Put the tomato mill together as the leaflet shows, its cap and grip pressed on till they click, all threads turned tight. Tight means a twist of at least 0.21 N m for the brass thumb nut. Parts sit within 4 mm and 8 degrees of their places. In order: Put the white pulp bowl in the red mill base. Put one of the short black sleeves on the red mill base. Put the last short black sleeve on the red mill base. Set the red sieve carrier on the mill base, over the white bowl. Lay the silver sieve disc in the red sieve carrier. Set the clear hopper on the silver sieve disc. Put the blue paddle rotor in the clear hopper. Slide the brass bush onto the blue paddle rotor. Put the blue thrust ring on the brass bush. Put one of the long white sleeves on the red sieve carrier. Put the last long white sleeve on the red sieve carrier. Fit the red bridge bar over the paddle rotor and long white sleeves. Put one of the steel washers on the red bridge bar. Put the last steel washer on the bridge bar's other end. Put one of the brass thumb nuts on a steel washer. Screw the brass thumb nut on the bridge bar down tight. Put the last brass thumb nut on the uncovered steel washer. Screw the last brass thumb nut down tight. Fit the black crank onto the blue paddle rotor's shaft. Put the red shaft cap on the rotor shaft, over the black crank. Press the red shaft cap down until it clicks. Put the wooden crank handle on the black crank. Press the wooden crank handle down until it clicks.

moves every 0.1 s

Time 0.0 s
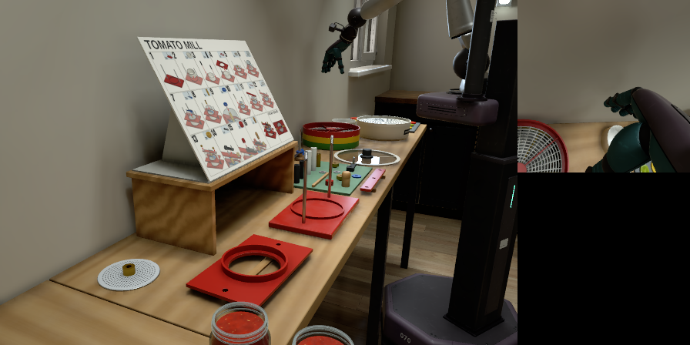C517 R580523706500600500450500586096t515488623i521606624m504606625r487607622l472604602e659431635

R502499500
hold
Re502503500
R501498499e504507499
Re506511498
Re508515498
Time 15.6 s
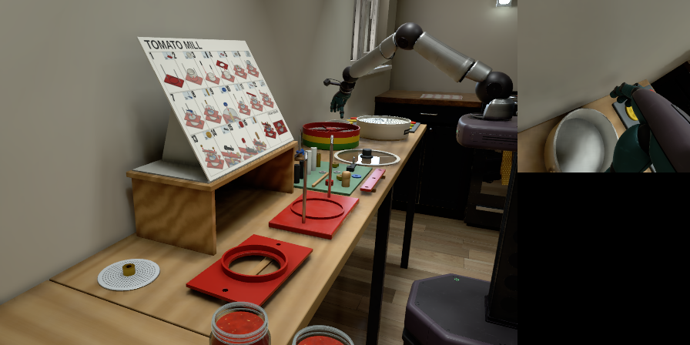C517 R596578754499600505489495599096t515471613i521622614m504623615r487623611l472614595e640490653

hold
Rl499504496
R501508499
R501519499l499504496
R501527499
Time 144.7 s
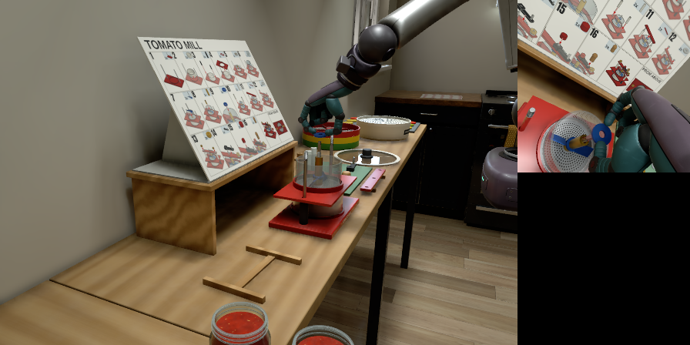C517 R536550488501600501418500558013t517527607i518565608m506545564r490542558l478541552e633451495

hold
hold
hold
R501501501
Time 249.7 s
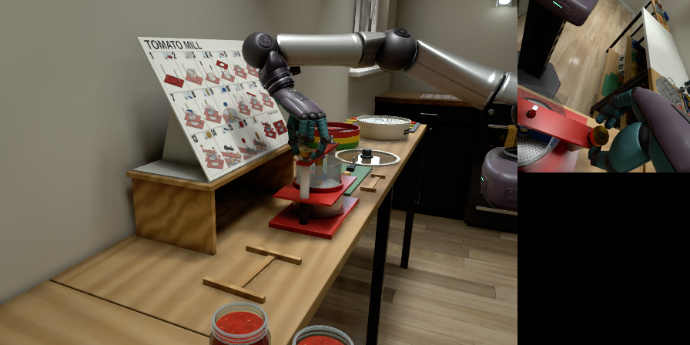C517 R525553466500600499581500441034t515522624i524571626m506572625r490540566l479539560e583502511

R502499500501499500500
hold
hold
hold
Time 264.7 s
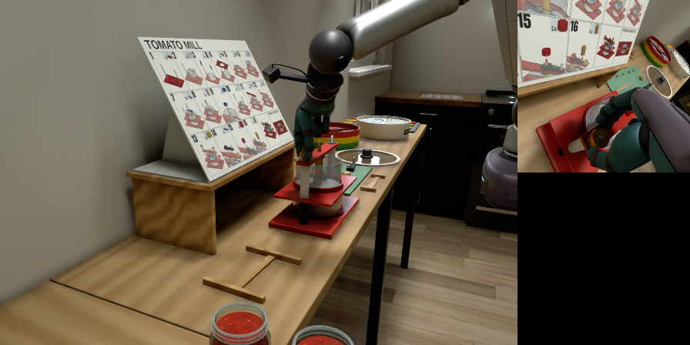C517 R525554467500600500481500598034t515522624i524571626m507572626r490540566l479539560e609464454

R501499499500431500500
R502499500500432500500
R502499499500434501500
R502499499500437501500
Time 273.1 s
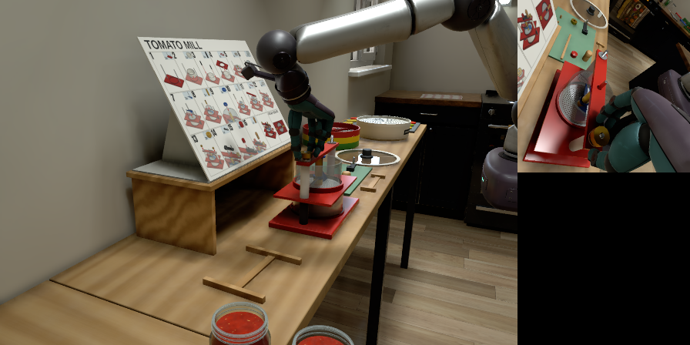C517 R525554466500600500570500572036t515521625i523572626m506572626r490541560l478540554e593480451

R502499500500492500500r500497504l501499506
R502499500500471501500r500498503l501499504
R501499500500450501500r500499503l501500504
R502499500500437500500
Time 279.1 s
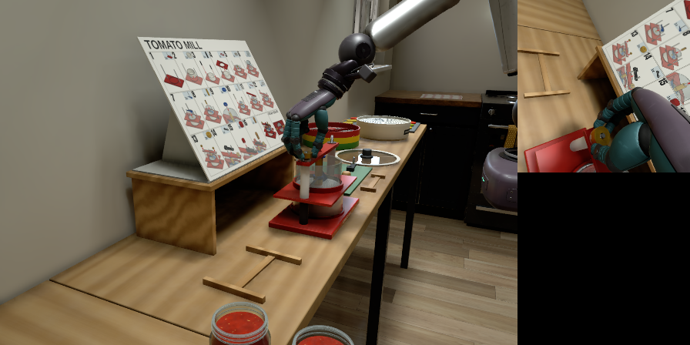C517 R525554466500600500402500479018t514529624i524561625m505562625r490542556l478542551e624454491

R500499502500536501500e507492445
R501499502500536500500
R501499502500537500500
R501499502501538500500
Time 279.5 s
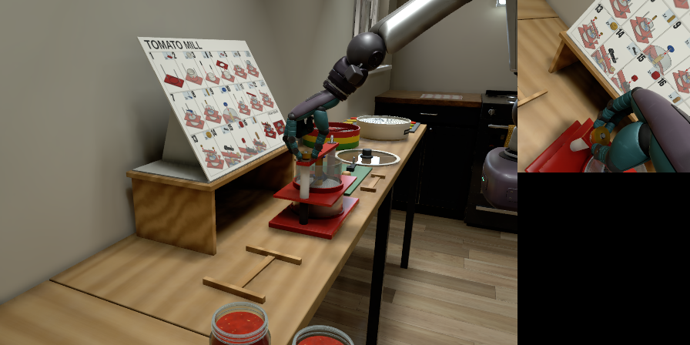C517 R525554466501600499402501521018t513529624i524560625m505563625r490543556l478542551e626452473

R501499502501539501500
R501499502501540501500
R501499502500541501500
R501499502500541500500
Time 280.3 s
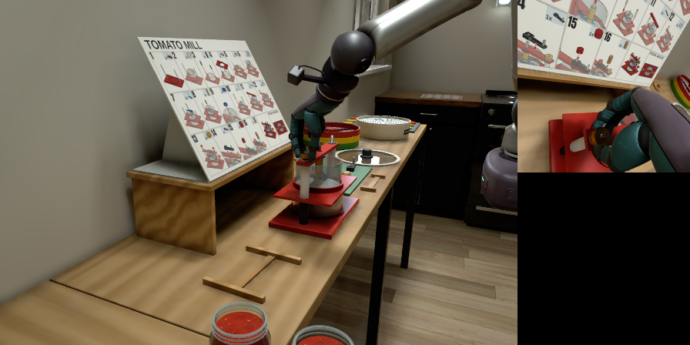C517 R525554466499600500459499591016t509529624i525559625m505563626r490543556l478542551e618460451

R502499502500536500500t512533486m500483491
R503498502500528500500
R503498502499520499500
R503498501499516499500t515533486
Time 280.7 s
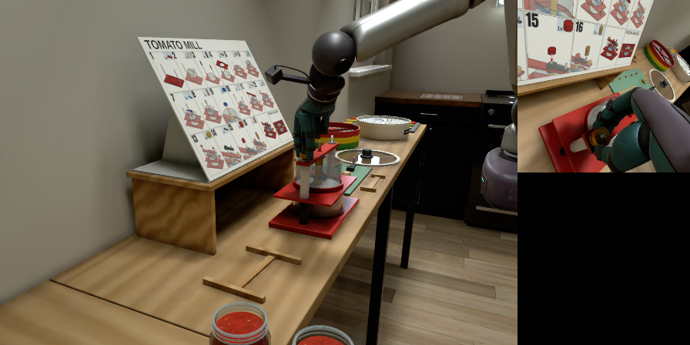C517 R525554466499600501490499599016t508530623i525559625m505563625r490543556l478542551e612466446

R503499501499514499500
R503499501500514500500
R502499500500497500500
Rt516533486i496484493
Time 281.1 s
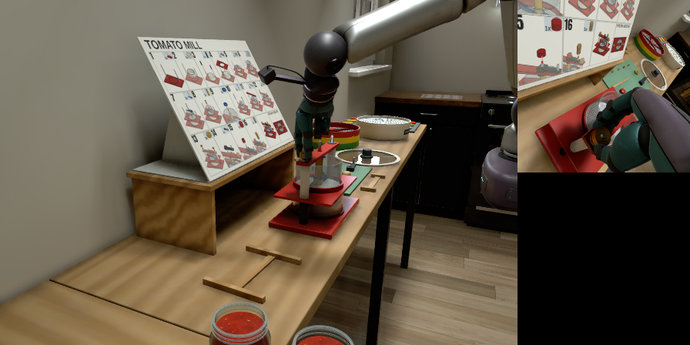C517 R525554466499600501497499600016t510530623i525559625m505563625r490543556l478542551e610468445

hold
hold
R501499501i495483493
R502499501499502500500
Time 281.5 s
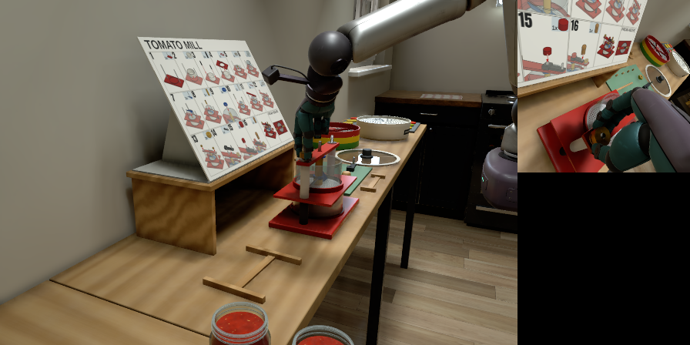C517 R525554466500600501493499600016t513529624i525559625m505563625r490543556l478542551e611467446

R503498502499508500500
R504498503498513500500
R504498503498517499500
R504498503499516499500
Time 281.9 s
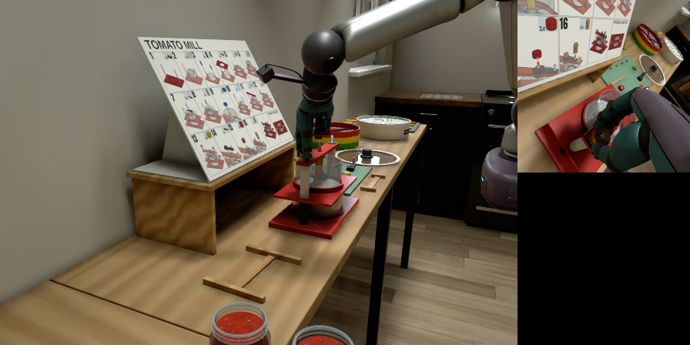C517 R525554466500600500506500600017t513529624i524559625m505563625r490543556l478542551e609468445

R504498502
R504498502500506500500
hold
hold
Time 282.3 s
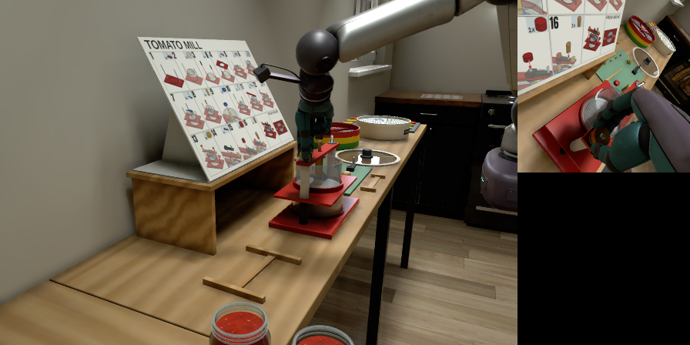C517 R525554466499600500513500599017t514529624i524560625m505563625r490543556l478542551e608470445

hold
R504498502499506499500
R504498502499510499500
R504498502500513499500
R504498502500513500500
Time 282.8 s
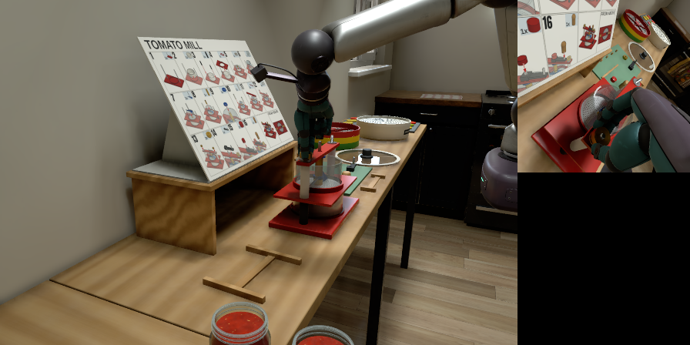C517 R525554466500600500520501598017t513529624i524559625m505563625r490543556l478542551e606471445

R504498502500510500500
hold
Rt514534485i496482492
hold
R504498502499502499500
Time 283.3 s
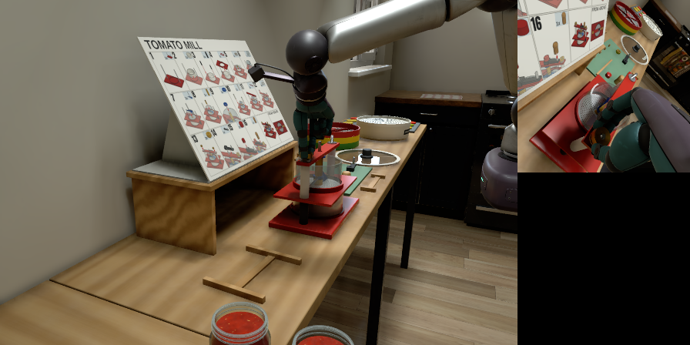C517 R525554466499600500527500596017t513529624i524559625m505563625r490543556l478542551e604473444

hold
hold
hold
R502499501500500500500
hold
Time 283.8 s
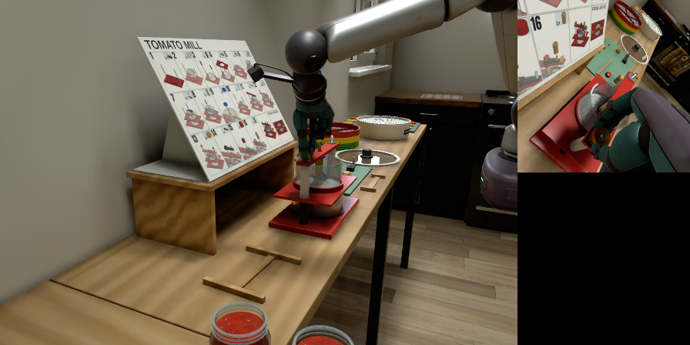C517 R525554466500600500528501596017t513529624i524559625m505563625r490543556l478542551e604473444

hold
hold
R501499501500500500500
hold
hold
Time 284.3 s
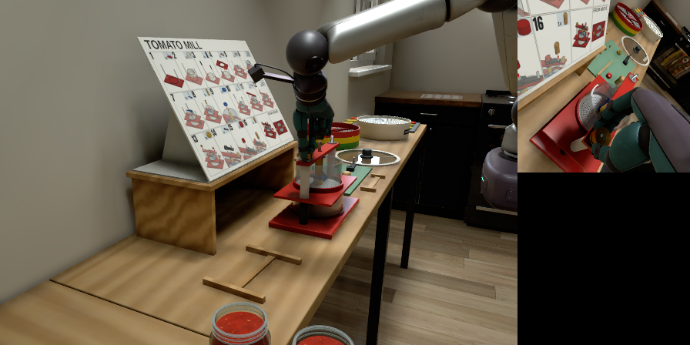C517 R525554466499600500526500596017t513529624i524559625m505563625r490543556l478542551e604473444

hold
Rt511525491i497487495m500487495
Rt503508499i499496499m500496499
Rt500499500i500501500m500501500
R502499500t500497500i500504500m500503500
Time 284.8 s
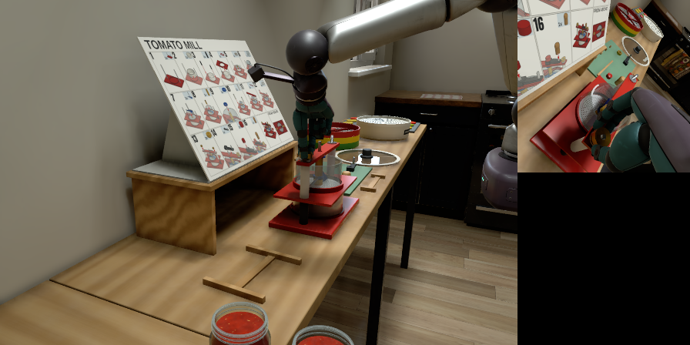C517 R525554466499600500526500596019t512527624i524559625m504564626r490543556l478542551e604473444

Rt502496500i500507500m500505500
Rt503489499i500516499m501513499r500499502l500500503
Rt502491500i499514500m501509500r500498506l501498505
Rt501495500i499508500m501505500r500498505l500499503
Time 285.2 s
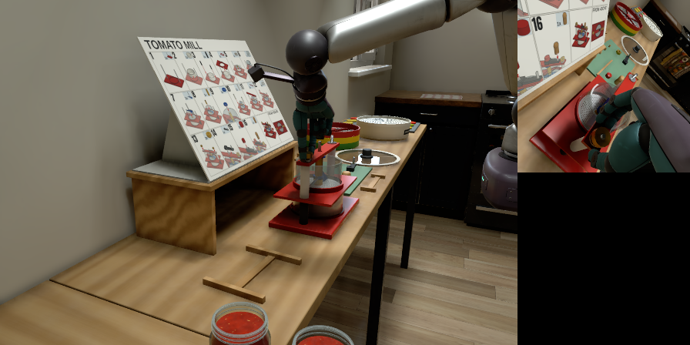C517 R525554466499600500527500596041t514518624i524574625m505575625r490542558l478541554e604473444

Rt501500500i500501500m501500500r500497504l501498505
Rr500498503
Rt500501500i500499500r500499503
Rl500500502
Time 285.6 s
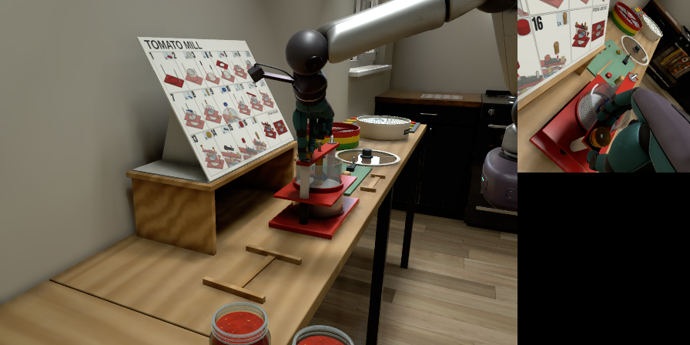C517 R525554466499600500527500596042t515518624i524575625m506575625r490539564l479539558e604473444

Rr500500502
Rr500501501
Rr500501501
Rr500501501
Ri500501500m500501500
R503490505499502500500
R505475511
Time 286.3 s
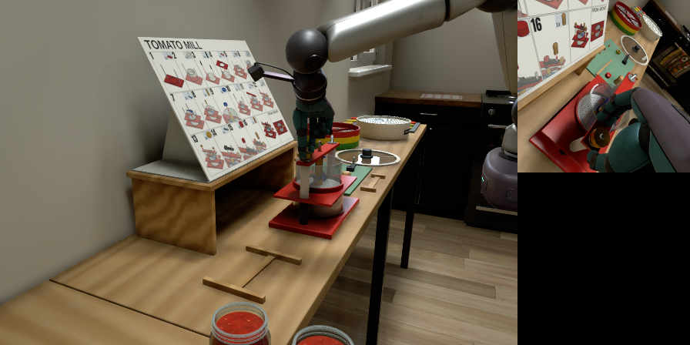C517 R525553467500600500528501596042t515518624i524576625m506576625r490540566l479539560e604473444

R507469527500500500500
R509476544500495500500
R511490559500492500500
R512502565500491500500
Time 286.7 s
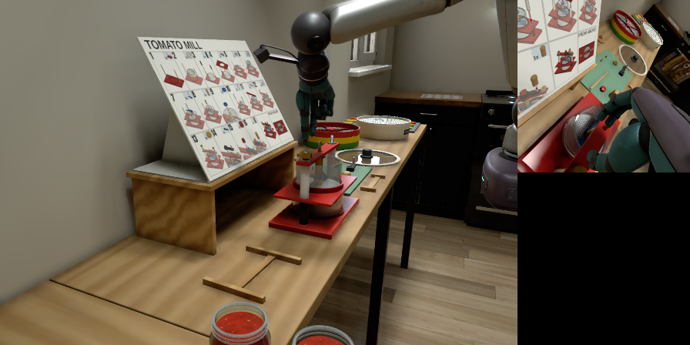C517 R527546482500600499523501597042t515518624i524576625m506576625r490540566l479539560e608467450

R513509566500491500500
R514514565500491500500
R516516564500491500500
R518518563501492500500
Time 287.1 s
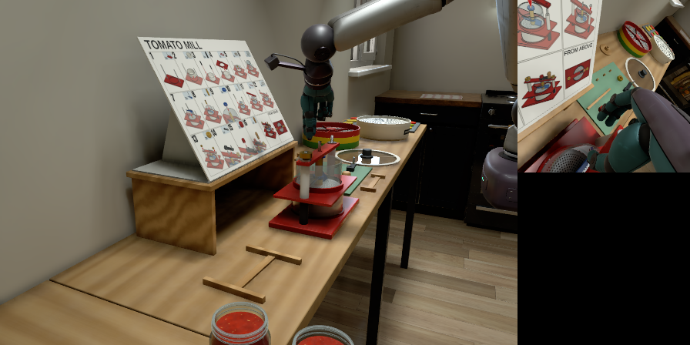C517 R532551504500600499512501599042t515518624i524576625m506576625r490540566l479539560e610463458

R520518562501492501500
R522519561500492501500
R523520561500491501500
R524521561500491500500
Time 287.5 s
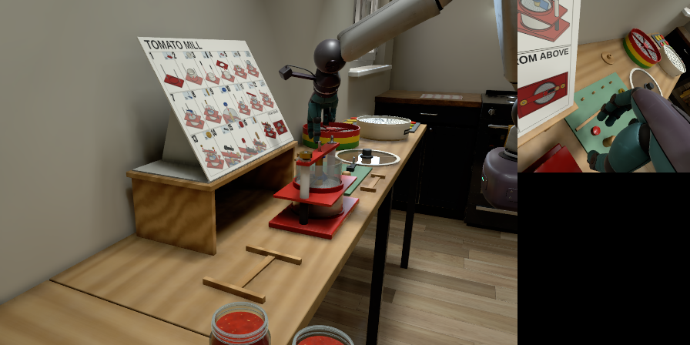C517 R539558525500600499502501600042t515518624i524576625m506576625r490540566l479539560e611461465

R525521560501491500500
R526521559500492500500
R526521559500492500500
R526522559500492501500
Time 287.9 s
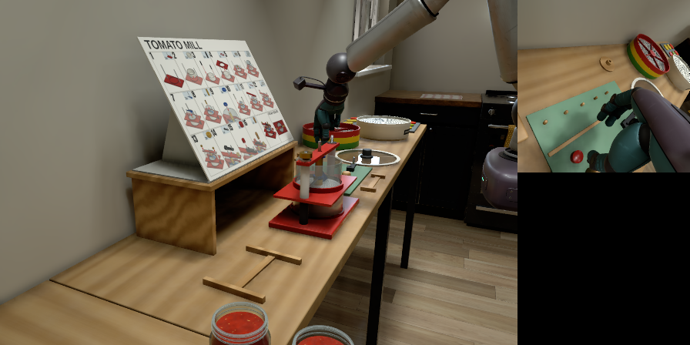C517 R547565545500600499492501600042t515518624i524576625m506576625r490540566l479539560e609461473

R526522559501491501500
R526522559501491501500
R526522559501491500500
R526523559500491500500
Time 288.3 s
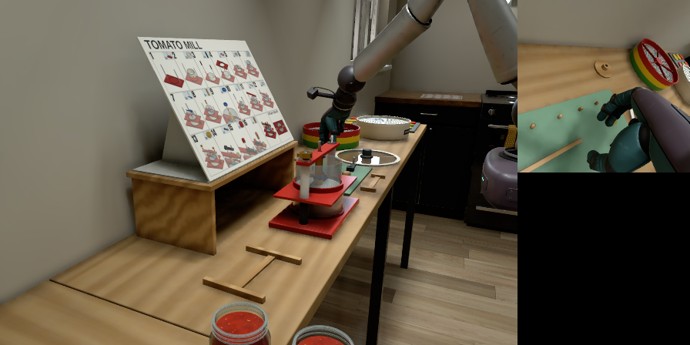C517 R556573566501600499481501598042t515518624i524576625m506576625r490540566l479539560e606463486

R525524558500492501500
R524527556500492501500
R521528548500493501500
R517529537500495500500
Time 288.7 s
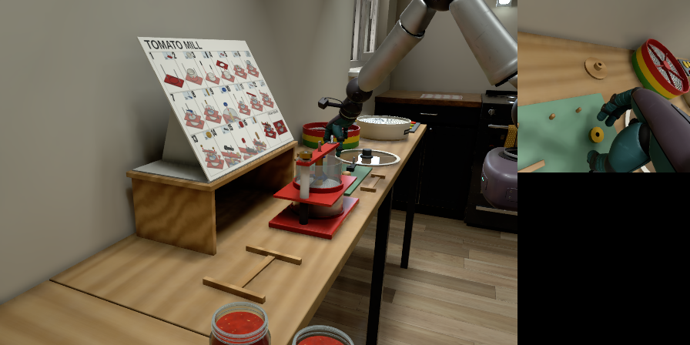C517 R563583584500600499472501596042t515518624i524576625m506576625r490540566l479539560e606467504

R511522523
hold
R502504503501499501500
R501500500
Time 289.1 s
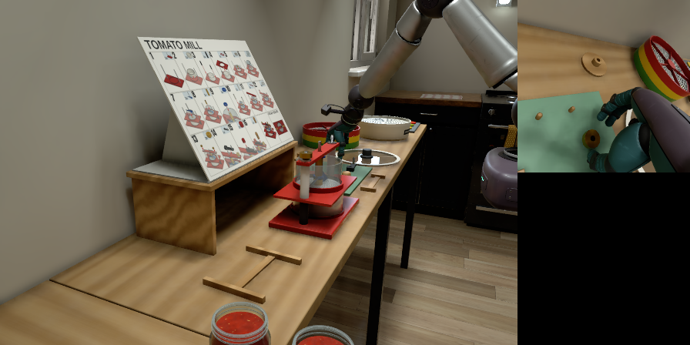C517 R565587588500600499470501595042t515518624i524576625m506576625r490540566l479539560e606471510

hold
hold
R501506499t500501500m500499500
R501513498501501499500t501508499i500497500m500496499r500500499l500500499
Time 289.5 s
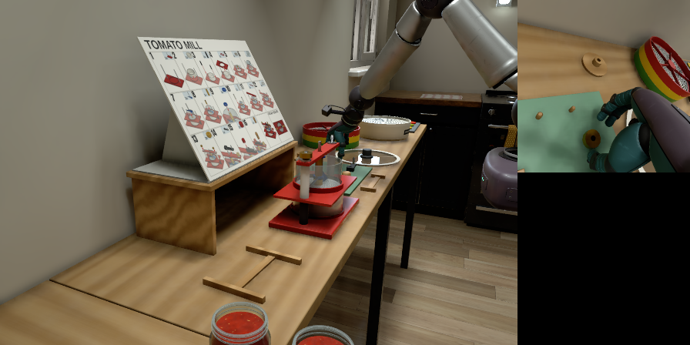C517 R565588588500600499470500595042t515519624i524576625m506575625r490540566l479539560e605471510

R501517498t500501500i500500501m500499500r499500500l500499500
R501515499t501509499i500495500m500495499r500500499l500500499
R502509500t500497501i500499500m500500501r500500501l500500501
hold
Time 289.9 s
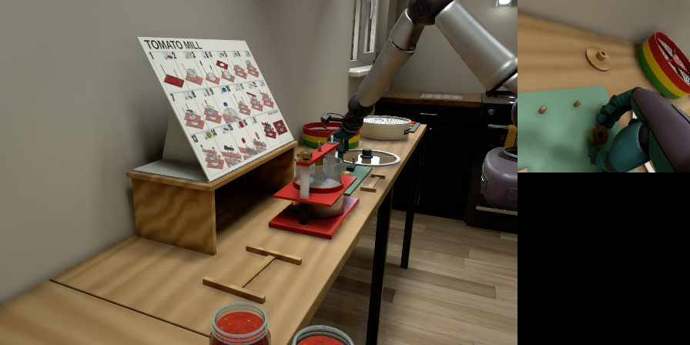C517 R565593588501600500471500596034t515523624i524573625m506572625r490540566l478539559e601475509

hold
Ri500501500m500501500
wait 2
Rt500506500i500495500m500494500
Rm500495500
Rt500506500i500495500m500494500
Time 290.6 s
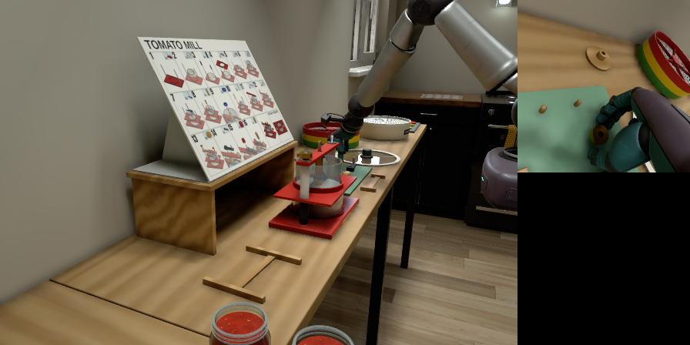C517 R565593588501600500471500596031t515524625i524570625m506569626r490540566l478539560e601475509

Rt500505500i500495500m500494500
Rt500505500i500495500m500494500
Rt500505500i500495500m500494500
Rt500501499i500499499m500499499
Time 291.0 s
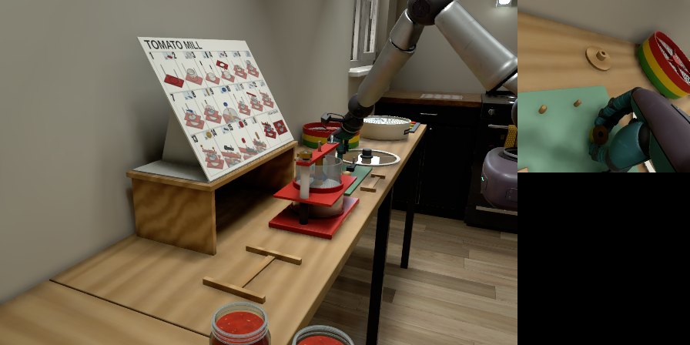C517 R565593588501600500471500596022t515528625i524565626m506564626r490540566l478539560e601475509

Rt500508498i499497499m500497498r500500499l501500499
Rt501515495i499494498m500494497r500500497l501500497
Rt501519495i499492498m500492497
R500491495500498500500t501517495i499491498r500500497l501500497
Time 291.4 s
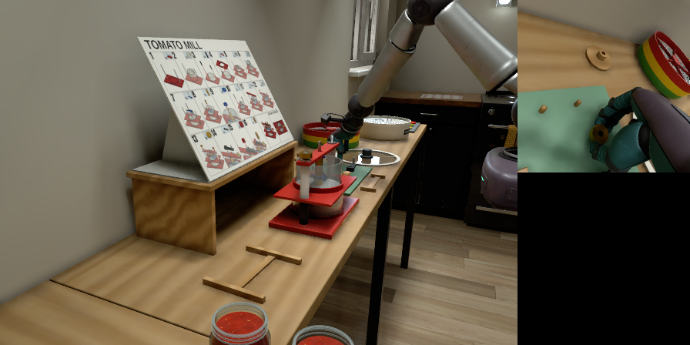C517 R565593588501600500471500596019t516530624i524565625m506564625r490540564l479539558e600475509

R498478488500496500500m500492497r500500497l501500497
R496467478500490501500r500500497
R494464469500484501500r500500497l500500498
R493467462500479500500i499491497r500500497l500500498
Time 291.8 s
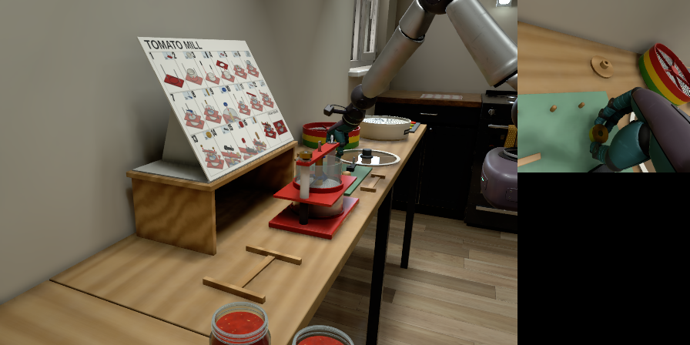C517 R564585582500600500462500592019t516530624i524565626m507563625r490540560l479539555e608467506

R491470457500476500500
R490471455500475500500r500501498l500501498
R490471453500475500500
R490472453499475500500
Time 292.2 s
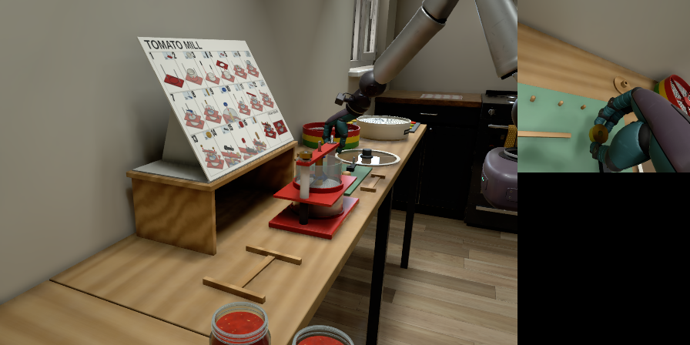C517 R560575567500600501437500578019t516530624i524565625m507563625r491541558l479540552e622458504

R490472452499476500500m499492497r499501499l500501499
R490472453499476500500
R490472452500475500500
R490473453500475500500r500501499l500501499
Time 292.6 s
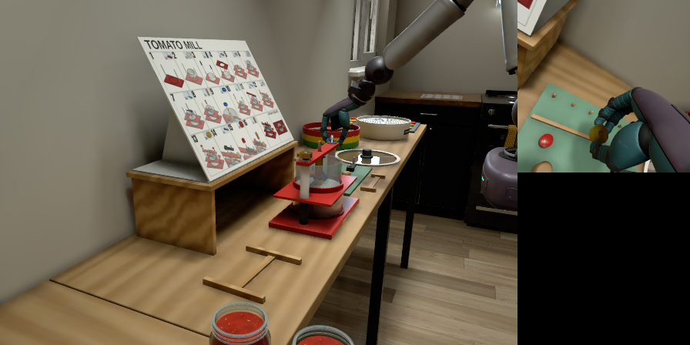C517 R557565550501600501418500557019t516530624i524565625m506563625r490541557l478541552e637453506

R490473452500475500500e537497512
R490473453499476500500e533500514
R491473453499476500500e529502514
R491473453499475500500e524503513
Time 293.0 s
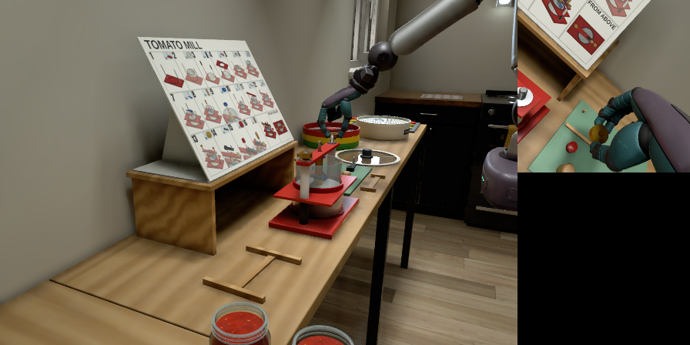C517 R553556534501600501405500530019t516530624i524565625m506563625r490542556l478542551e649453509

R490473453499475501500
R490475454499475501500
R491478456499476500500
R492483460499479500500
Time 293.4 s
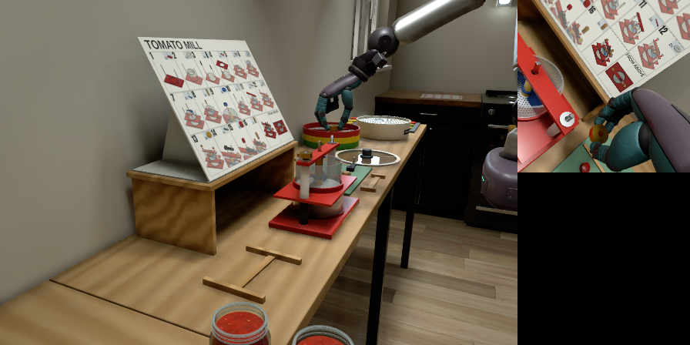C517 R549548518500600501400500501019t516530624i524565625m506563625r490542556l478542551e654454513

R493491466499483500500
R495497475499488500500
R498500485499493500500
hold
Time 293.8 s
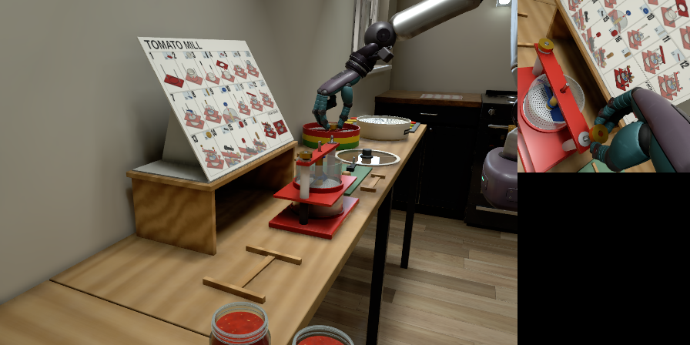C517 R547546509500600501401500485019t516530624i524565625m506563625r490542556l478542551e653456517

hold
hold
hold
R501500501
R501502502
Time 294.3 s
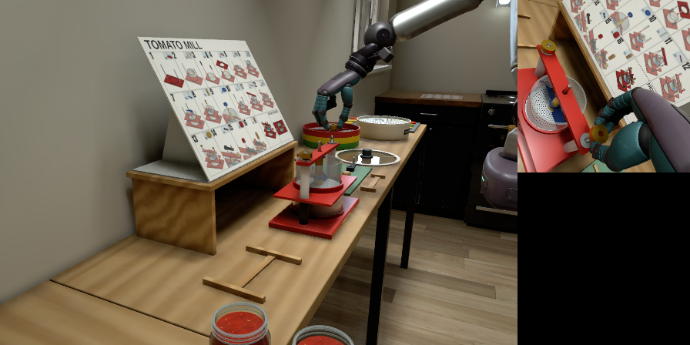C517 R547546509500600500401500484019t516530624i524565625m506563625r490542556l478542551e653456518

R501505502
R502506501
R502507500
R502506500
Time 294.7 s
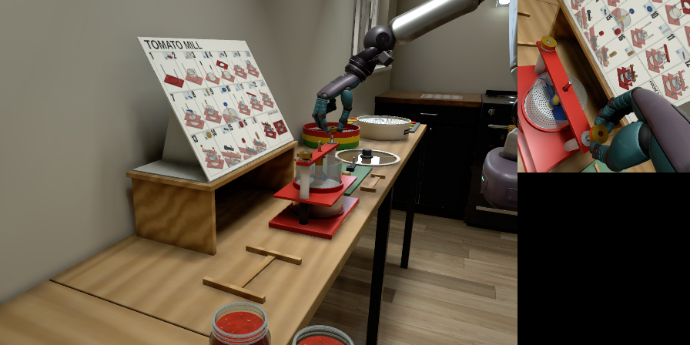C517 R547549509500600500401500484019t516530624i524565625m506563625r490542556l478542551e653457518

R501506500
R501506500
R501507500
R501507499
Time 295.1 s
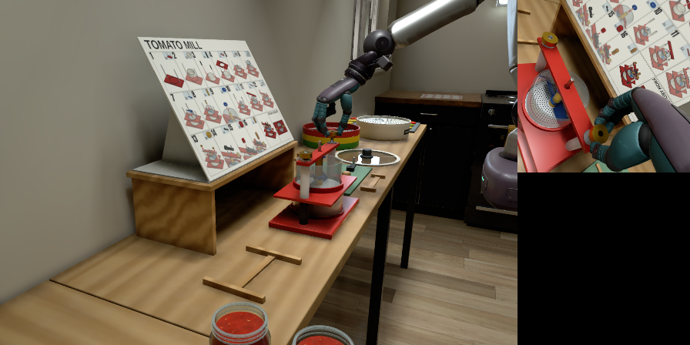C517 R547551509500600500401500484019t516530624i524565625m506563625r490542556l478542551e652457519

R502507499
R502505500
hold
R501500500
hold
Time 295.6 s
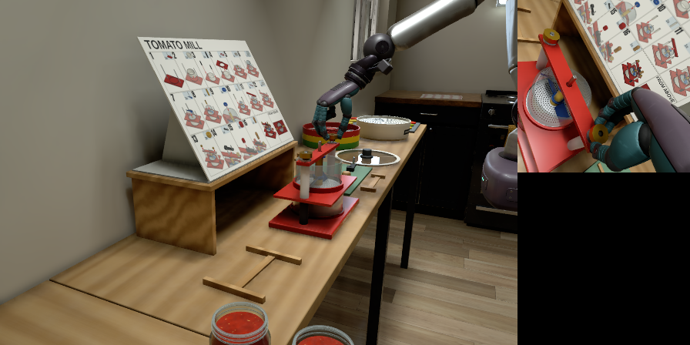C517 R547553509500600500401500484019t516530624i524565625m506563625r490542556l478542551e651457520

hold
R501500500500513500500
R502501500500526500500
R502500499501536500500e485474429
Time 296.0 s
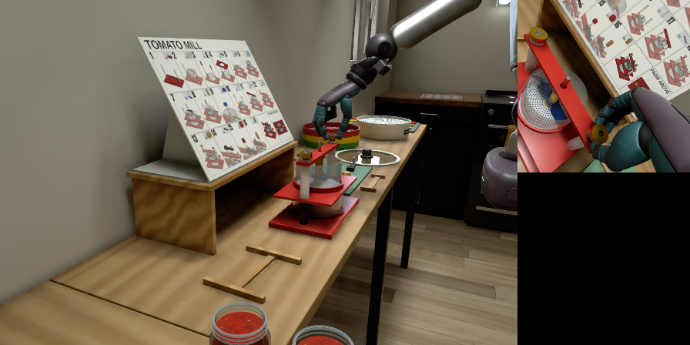C517 R547553509500600500400500501019t515530624i524565625m506563625r490542556l478542551e649454512

R502500499500538500500
R502500499500538500500e488488448
R502499500500537501500
R502500500500537501500
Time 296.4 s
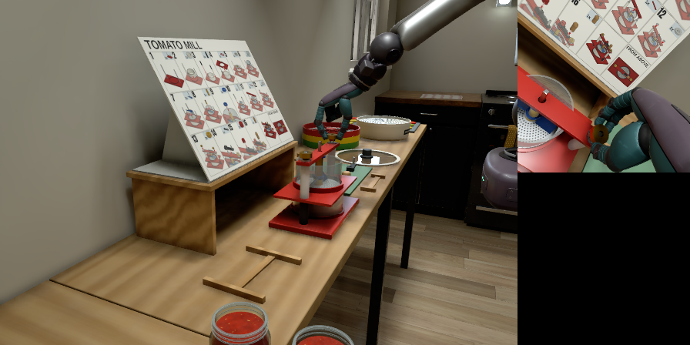C517 R547553509500600500410501544019t515530624i524565625m506563625r490542556l478542551e645449493

R502500500501543501500
R502500500501550500500
R501499500501557500500
R501500499501562500500t503516495i498491497r500501500
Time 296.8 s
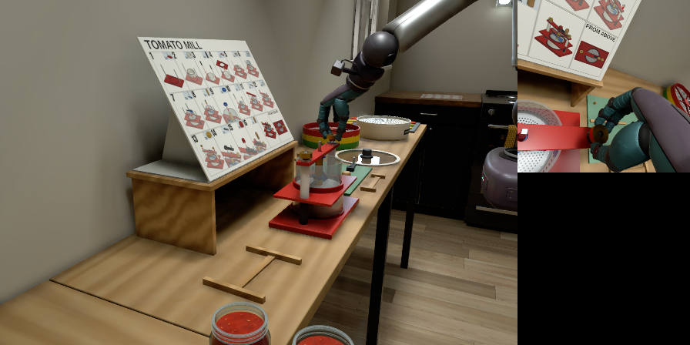C517 R547553508500600499449500586019t515530624i524565625m506563625r490542556l478542551e638449488

R501500499501564500500
R501500499501566500500
R501500499500566500500
R500500499500566499500
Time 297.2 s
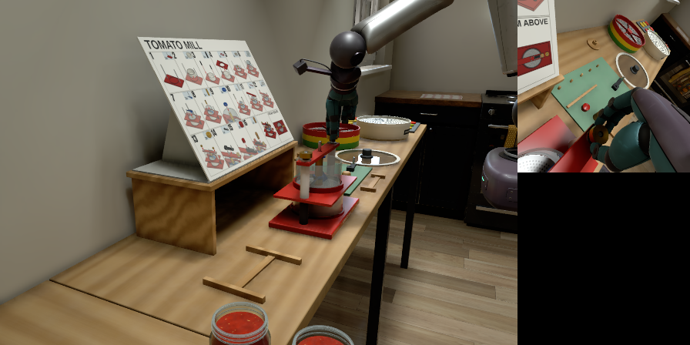C517 R547553508499600500524500597019t515529624i524564625m506563625r490543556l478542551e621455489

R500500500500565499500
R500500500499565499500e456528508
R500500500499566500500
R500500501499566500500
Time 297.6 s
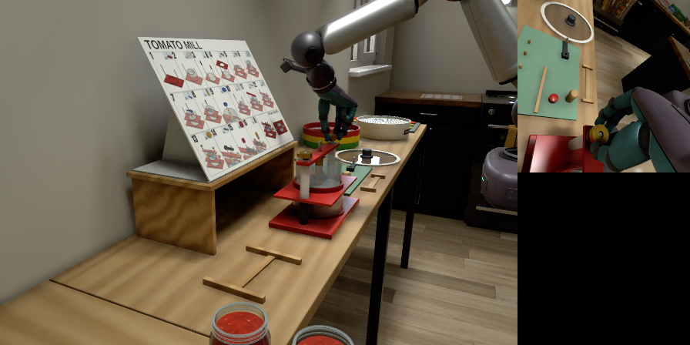C517 R547553508499600500585500553019t515529624i524564625m506563625r490543556l478542551e607464490

R500500501499558500500e474520499
R500500501499546499500e481515492
R500499501499537500500e485511487
R501500501499533500500e487510484
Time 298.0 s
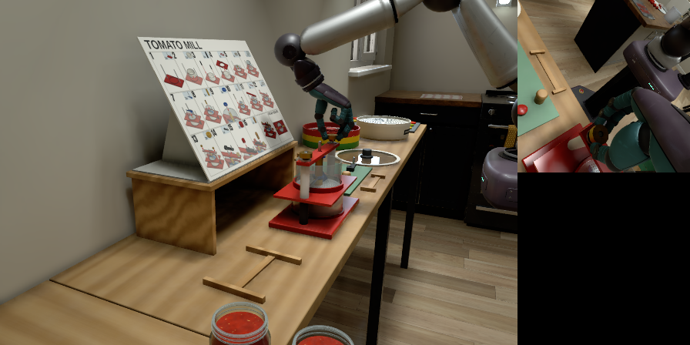C517 R547553508500600500600500500019t515529624i524564625m506563625r490543556l478542551e599469489

R501500501500526500500e489508481
R501499501500516500500
hold
hold
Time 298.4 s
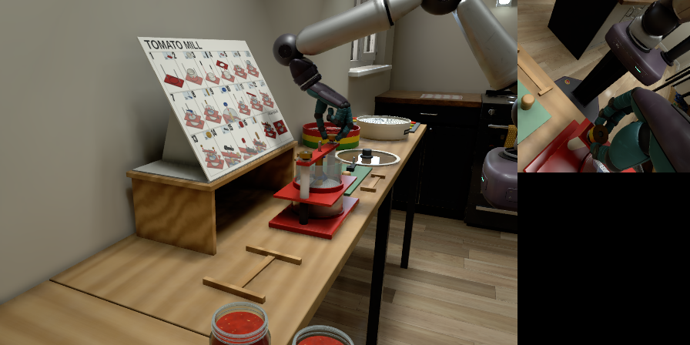C517 R546553508500600500598500481019t515529624i524564625m506563625r490543556l478542551e597471484

hold
R501500501t502513496i499493498m500495498
Rt501504499i500498499m500498499
Rt500499500i500501500m500501500
Rt500497500i500503500m500503500
Rt500495500i500505500m500505500
Rt500494500i500507500m500508500r500499502l500498504
